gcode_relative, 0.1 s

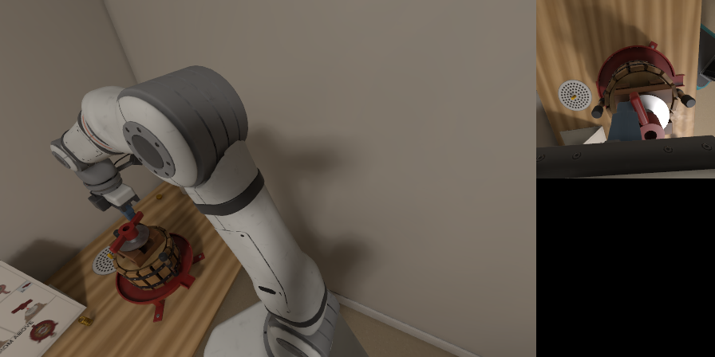R 482 296 298, 0 0 -100, -81 -59 0, 0. Base. Camera -3 112 765, 65 -34 -68, -46 -89 0

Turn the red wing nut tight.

G91 G1 X-0.3 Y-0.9 Z-0.3
